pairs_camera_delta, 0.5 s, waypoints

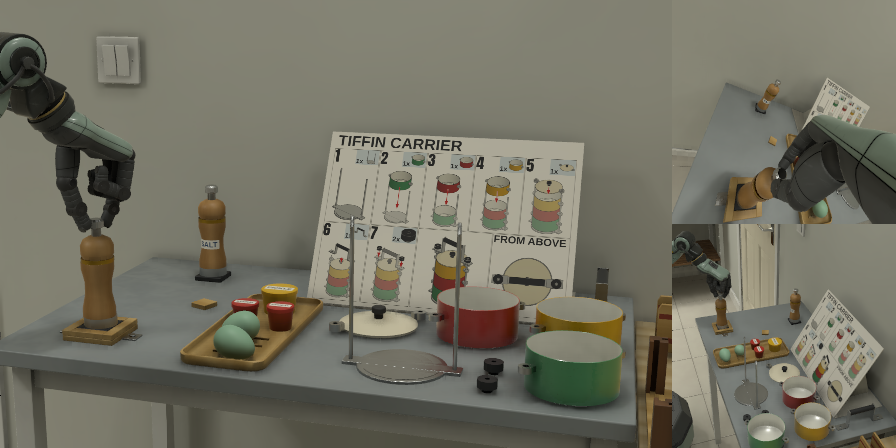R -346 -9 1427, -1 97 22, 71 -15 69, 6, tips 20 39 148, 21 74 149, 9 52 77, -14 50 69. Camera 489, 1 -97 -22

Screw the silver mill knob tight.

position x=+0 y=+0 z=+0 grip=+7 thumb thumb_x=-5 thumb_y=-4 thumb_z=+0 index index_x=+4 index_y=+4 index_z=+0 middle middle_x=+0 middle_y=+1 middle_z=+1 ring ring_x=+0 ring_y=+0 ring_z=+2
